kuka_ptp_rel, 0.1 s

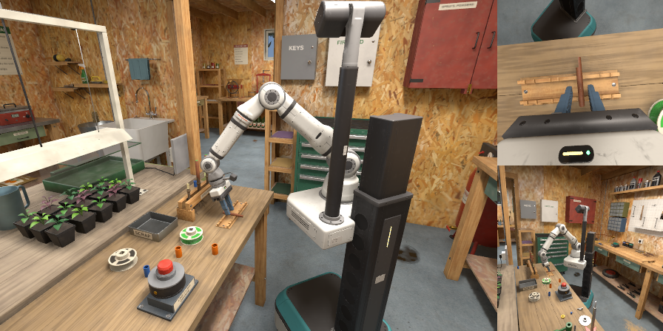R joints -66 43 100 7 56 14, 229 448 818, -23 -26 -94, -73 68 -1, 29. Torso joints 466. Base. Camera -722 744 1401, 87 -36 -35, -38 -92 -1

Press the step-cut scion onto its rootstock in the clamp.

PTP_REL {A1 -0.01, A2 0.41, A3 0.36, A4 0.07, A5 -0.76, A6 -0.12}
